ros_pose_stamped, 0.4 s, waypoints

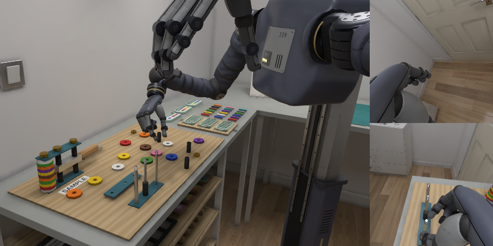R 410 -149 1031, -26 43 -87, 84 54 1, 13, tips 15 27 124, 15 67 125, 7 43 74, -10 40 66, -21 39 60. L 480 414 1362, 0 0 -100, -100 0 0, 96, tips 15 12 123, 21 -106 124, 4 -106 125, -13 -107 122, -28 -104 102. Camera 623 767 1423, -29 -89 -35, -96 29 4
right_pose: {position: {x: 0.4101, y: -0.1485, z: 1.0312}, orientation: {x: -0.464, y: -0.847, z: -0.129, w: 0.223}}
right_gripper: {position: 0.0131}
right_thumb: {thumb_x: 0.0149, thumb_y: 0.0270, thumb_z: 0.1242}
right_index: {index_x: 0.0154, index_y: 0.0669, index_z: 0.1253}
right_middle: {middle_x: 0.0067, middle_y: 0.0434, middle_z: 0.0738}
right_ring: {ring_x: -0.0096, ring_y: 0.0405, ring_z: 0.0658}
right_little: {little_x: -0.0215, little_y: 0.0389, little_z: 0.0596}
left_pose: {position: {x: 0.4801, y: 0.4145, z: 1.3618}, orientation: {x: 0.707, y: -0.707, z: 0.000, w: 0.001}}
left_gripper: {position: 0.0960}
left_thumb: {thumb_x: 0.0151, thumb_y: 0.0120, thumb_z: 0.1231}
left_index: {index_x: 0.0211, index_y: -0.1057, index_z: 0.1242}
left_middle: {middle_x: 0.0040, middle_y: -0.1062, middle_z: 0.1253}
left_ring: {ring_x: -0.0125, ring_y: -0.1069, ring_z: 0.1215}
left_little: {little_x: -0.0281, little_y: -0.1044, little_z: 0.1022}

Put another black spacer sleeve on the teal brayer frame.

right_pose: {position: {x: 0.3174, y: -0.2597, z: 0.9812}, orientation: {x: -0.490, y: -0.832, z: -0.134, w: 0.222}}
right_gripper: {position: 0.0135}
right_thumb: {thumb_x: 0.0146, thumb_y: 0.0275, thumb_z: 0.1243}
right_index: {index_x: 0.0156, index_y: 0.0659, index_z: 0.1253}
right_middle: {middle_x: 0.0067, middle_y: 0.0435, middle_z: 0.0740}
right_ring: {ring_x: -0.0097, ring_y: 0.0405, ring_z: 0.0660}
right_little: {little_x: -0.0213, little_y: 0.0389, little_z: 0.0596}
left_pose: {position: {x: 0.4798, y: 0.4140, z: 1.3621}, orientation: {x: 0.707, y: -0.707, z: 0.000, w: 0.000}}
